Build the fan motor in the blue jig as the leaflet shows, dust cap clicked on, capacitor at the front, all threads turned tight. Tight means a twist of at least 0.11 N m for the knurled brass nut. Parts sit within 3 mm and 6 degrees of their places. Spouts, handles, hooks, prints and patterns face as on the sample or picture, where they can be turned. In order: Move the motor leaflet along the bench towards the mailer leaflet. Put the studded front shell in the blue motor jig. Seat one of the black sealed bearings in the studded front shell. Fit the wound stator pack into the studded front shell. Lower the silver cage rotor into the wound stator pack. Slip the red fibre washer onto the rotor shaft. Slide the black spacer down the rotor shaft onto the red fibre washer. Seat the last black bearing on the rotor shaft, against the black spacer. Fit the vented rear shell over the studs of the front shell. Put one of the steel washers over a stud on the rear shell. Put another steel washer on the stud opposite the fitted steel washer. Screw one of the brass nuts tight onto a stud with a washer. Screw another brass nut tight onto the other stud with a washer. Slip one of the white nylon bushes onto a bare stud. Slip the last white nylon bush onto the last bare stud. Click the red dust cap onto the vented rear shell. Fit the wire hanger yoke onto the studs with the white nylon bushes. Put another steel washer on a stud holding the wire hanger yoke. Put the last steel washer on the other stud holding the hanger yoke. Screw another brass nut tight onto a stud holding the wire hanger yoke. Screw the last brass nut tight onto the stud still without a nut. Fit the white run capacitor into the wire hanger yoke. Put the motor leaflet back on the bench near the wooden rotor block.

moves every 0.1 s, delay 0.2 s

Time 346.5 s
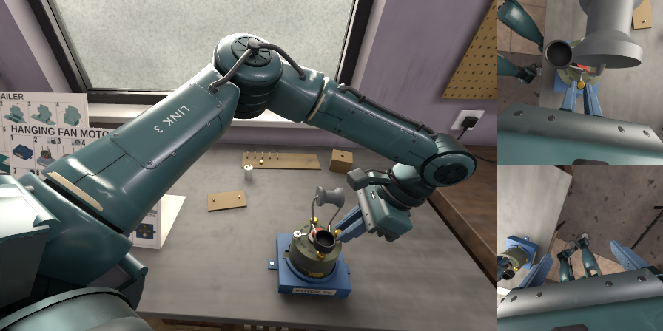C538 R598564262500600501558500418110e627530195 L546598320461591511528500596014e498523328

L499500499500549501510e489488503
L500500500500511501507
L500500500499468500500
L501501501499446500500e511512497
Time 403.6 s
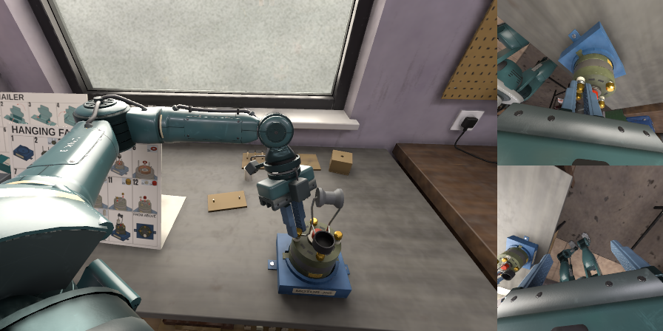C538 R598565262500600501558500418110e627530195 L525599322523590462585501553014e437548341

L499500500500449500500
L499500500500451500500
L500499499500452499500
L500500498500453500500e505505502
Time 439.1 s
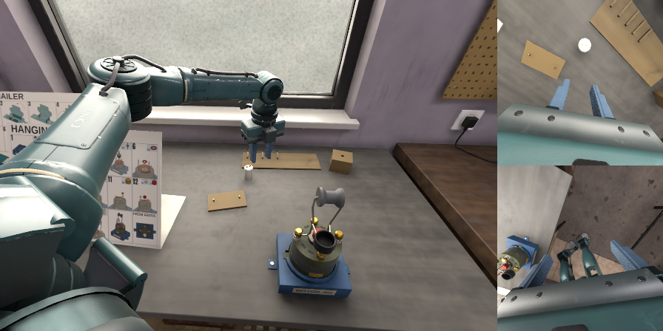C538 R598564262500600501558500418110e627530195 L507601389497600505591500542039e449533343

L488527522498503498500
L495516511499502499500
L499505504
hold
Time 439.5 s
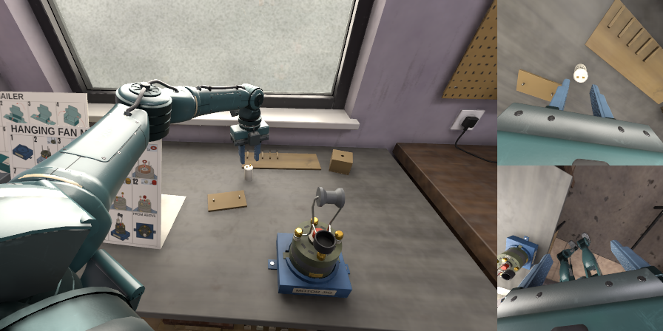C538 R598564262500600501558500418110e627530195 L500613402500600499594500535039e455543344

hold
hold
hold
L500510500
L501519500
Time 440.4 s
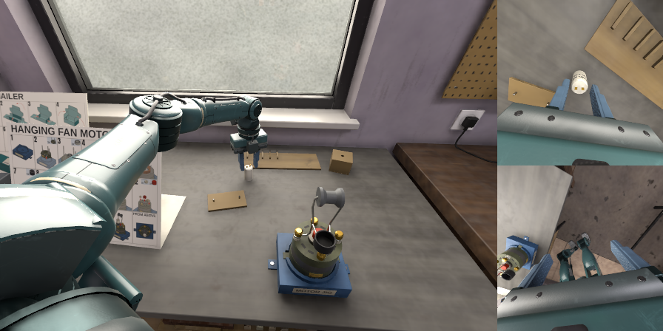C538 R598564262500600501558500418110e627530195 L500621403500600499594500535039e457548344

L500502500
hold
L500500500500500500461
hold
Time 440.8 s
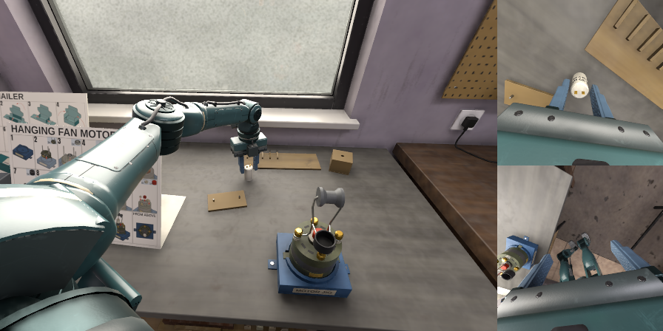C538 R598564262500600501558500418110e627530195 L500624403500600500594500534039e458549344

hold
hold
hold
hold
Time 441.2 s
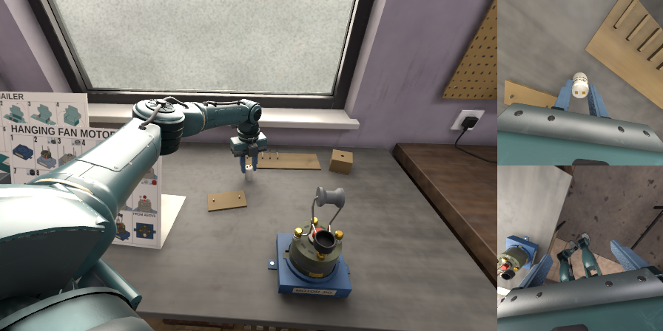C538 R598564262500600501558500418110e627530195 L500624403500600500594500534029e458549344

L502486494500495500500e493487502
L504472488500490500500
L507467481500485500500
L509473476499482500500
L510476475499480500500
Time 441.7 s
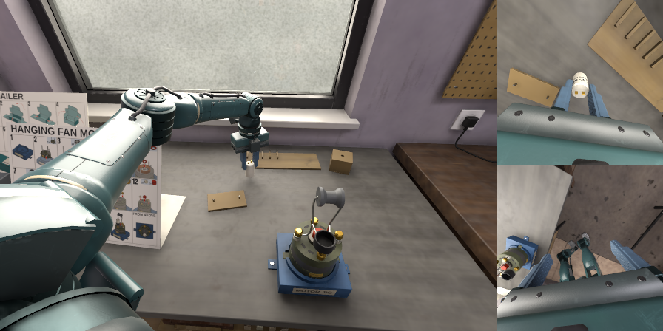C538 R598564262500600501558500418110e627530195 L501616400500600500590500543029e455545344

L509476475500480500500
L510476474500480500500e489483498
L510477474499480500500e493483498
L510478475499479500500
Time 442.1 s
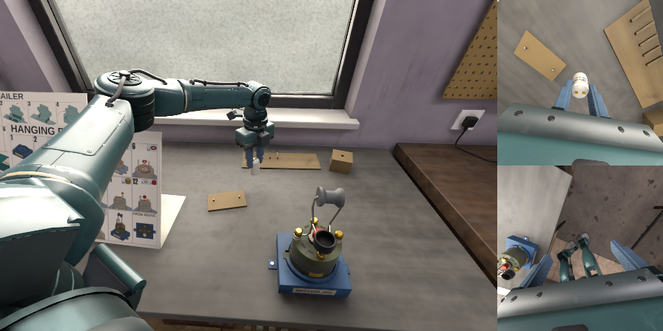C538 R598564262500600501558500418110e627530195 L505606389500600500575500567029e448538343

L510477475500479500500
L510477475500480500500
L509477474499480500500
L510477474499480500500
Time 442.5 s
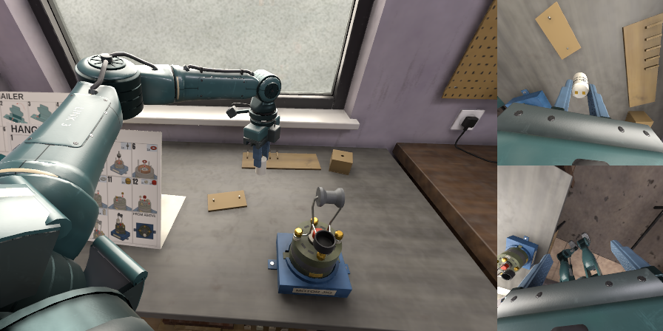C538 R598564262500600501558500418110e627530195 L509596378500600500552500586029e445531342

L510477475500479500500e500485497
L510477475500479500500e500483496
L509477474499479500500
L510476474499480500500
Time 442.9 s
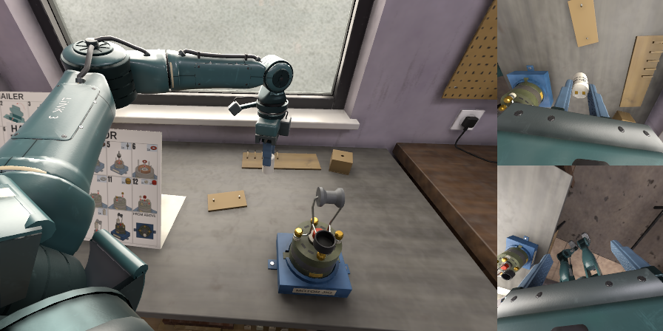C538 R598564262500600501558500418110e627530195 L513587368500600500525500597029e443526341

L510477475500480500500
L510477475500480500500
L510477474500480500500
L510477474500480500500
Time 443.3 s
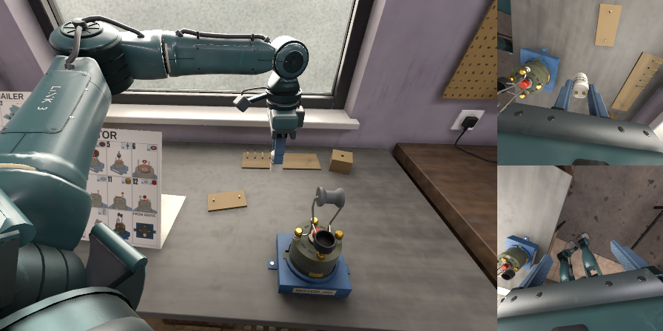C538 R598564262500600501558500418110e627530195 L517577357500600500496500600029e444520340

L510478475499480500500e507482494
L510477475499479500500
L510477475500479500500
L510477474500479500500
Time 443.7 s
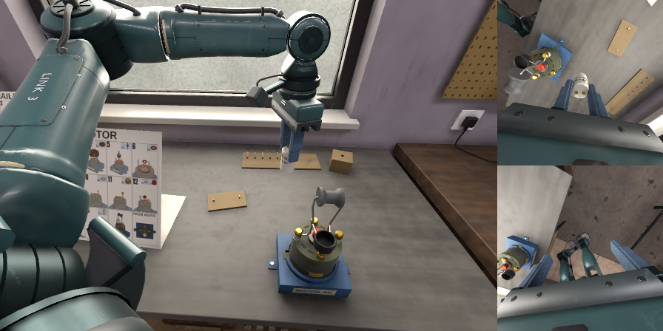C538 R598564262500600501558500418110e627530195 L521568347500600499467500594029e447514338

L510479474500480500500
L510482474500480500500
L510486475500480500500
L510490475500479500500e509485492
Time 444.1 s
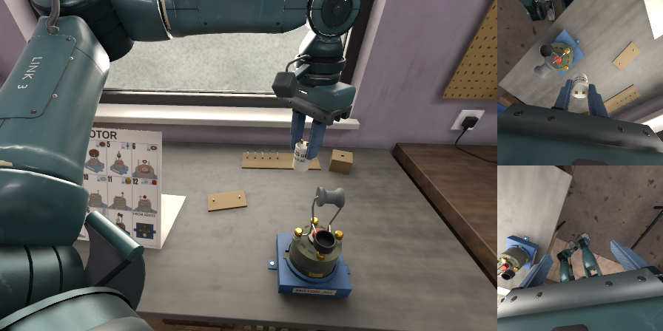C538 R598564262500600501558500418110e627530195 L525558336500600500441500581029e450507335

L510494475500480499500e509485491
L510496475500480499500
L509498475499480500500
L510499475499479500500
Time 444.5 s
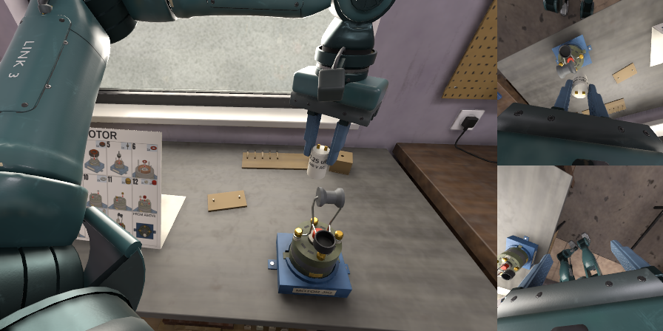C538 R598564262500600501558500418110e627530195 L530555325500600500420500560029e454500332

L509501476500480500500
L508511479500483500500
L506522483500487500500e511497497
L504531491499492500500e509503501
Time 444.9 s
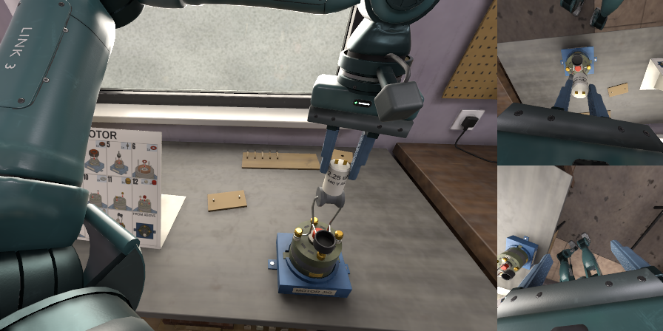C538 R598564262500600501558500418110e627530195 L533555315500600500406499534029e459496328

L502534496e507507505
L500534499
L500531500
L500520500
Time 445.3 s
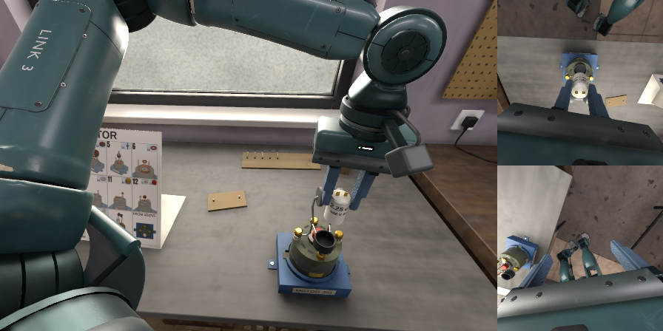C538 R598564262500600501558500418110e627530195 L535568311499600499403500525029e463497329

hold
hold
hold
hold
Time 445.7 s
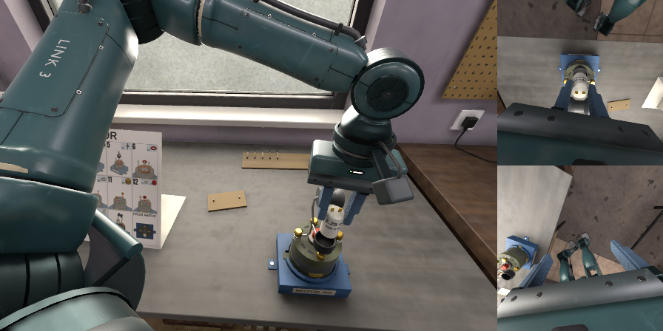C538 R598565262500600501558500418110e627530195 L535575311499600499403500525029e465500331

L500508501
L500515501
L500516501
L500511500
L500508500
